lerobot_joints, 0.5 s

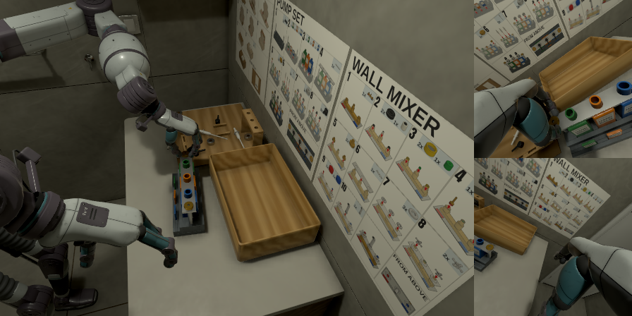R joints 61 61 -17 125 61 -99 38, 612 -353 1211, 1 0 -100, 100 0 1, 119, tips 21 -14 152, 30 130 154, 6 130 154. L joints 112 45 -105 117 51 -75 89, 689 124 1026, -2 1 -100, -99 -15 2, 18, tips 23 -39 153, 33 -78 154, 8 -76 154. Torso joints 515. Camera 765 -637 1711, 10 72 -69, 99 -11 2
{"right_j1.pos": 61.2, "right_j2.pos": 60.5, "right_j3.pos": -16.7, "right_j4.pos": 124.7, "right_j5.pos": 60.5, "right_j6.pos": -98.7, "right_j7.pos": 38.3, "right_grip.pos": 100, "right_thumb_x.pos": 21.3, "right_thumb_y.pos": -13.7, "right_thumb_z.pos": 151.9, "right_index_x.pos": 29.9, "right_index_y.pos": 129.7, "right_index_z.pos": 153.6, "right_middle_x.pos": 5.8, "right_middle_y.pos": 130.3, "right_middle_z.pos": 154.5, "left_j1.pos": 112.2, "left_j2.pos": 44.6, "left_j3.pos": -104.7, "left_j4.pos": 116.5, "left_j5.pos": 50.8, "left_j6.pos": -75.5, "left_j7.pos": 88.8, "left_grip.pos": 15, "left_thumb_x.pos": 23.3, "left_thumb_y.pos": -38.7, "left_thumb_z.pos": 152.6, "left_index_x.pos": 33.0, "left_index_y.pos": -77.8, "left_index_z.pos": 154.0, "left_middle_x.pos": 8.5, "left_middle_y.pos": -76.4, "left_middle_z.pos": 154.2, "t1.pos": 514.8}

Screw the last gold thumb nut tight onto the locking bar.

{"right_j1.pos": 61.3, "right_j2.pos": 60.6, "right_j3.pos": -16.6, "right_j4.pos": 124.6, "right_j5.pos": 60.6, "right_j6.pos": -98.8, "right_j7.pos": 38.2, "right_grip.pos": 100, "right_thumb_x.pos": 21.2, "right_thumb_y.pos": -13.5, "right_thumb_z.pos": 151.9, "right_index_x.pos": 30.0, "right_index_y.pos": 129.5, "right_index_z.pos": 153.6, "right_middle_x.pos": 5.7, "right_middle_y.pos": 130.2, "right_middle_z.pos": 154.5, "left_j1.pos": 114.3, "left_j2.pos": 51.2, "left_j3.pos": -107.1, "left_j4.pos": 113.9, "left_j5.pos": 62.8, "left_j6.pos": -48.4, "left_j7.pos": 46.2, "left_grip.pos": 3, "left_thumb_x.pos": 22.0, "left_thumb_y.pos": -42.9, "left_thumb_z.pos": 151.9, "left_index_x.pos": 33.0, "left_index_y.pos": -76.1, "left_index_z.pos": 153.4, "left_middle_x.pos": 8.4, "left_middle_y.pos": -73.7, "left_middle_z.pos": 153.1, "t1.pos": 514.0}
